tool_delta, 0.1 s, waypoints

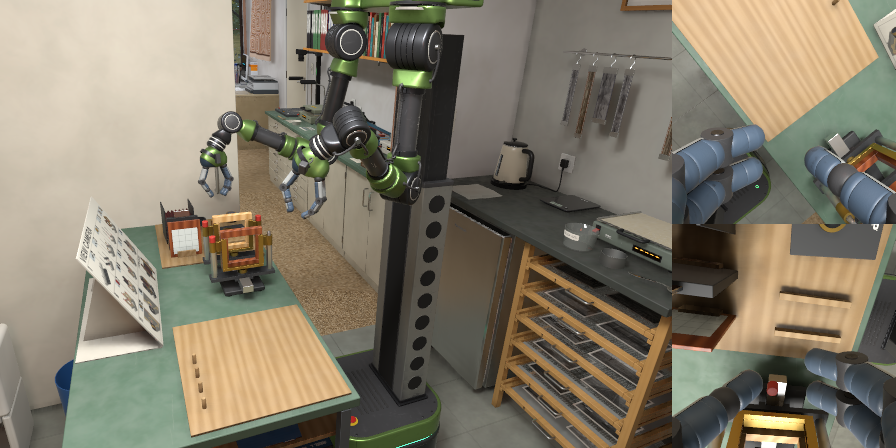R -384 523 1533, 8 99 -10, 81 -1 59, 27, tips 0 -22 146, 12 22 147, -12 21 147. L -74 405 1077, -23 97 -11, -93 -19 31, 25, tips 0 22 145, 12 -21 147, -12 -21 147. Base. Camera 1605, 2 38 93, 100 -4 0

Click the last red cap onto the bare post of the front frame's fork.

R491498499500501500501t500500500i500500500m500500500 L507493503499499500499t500499500i500501500m500501500 B501570500
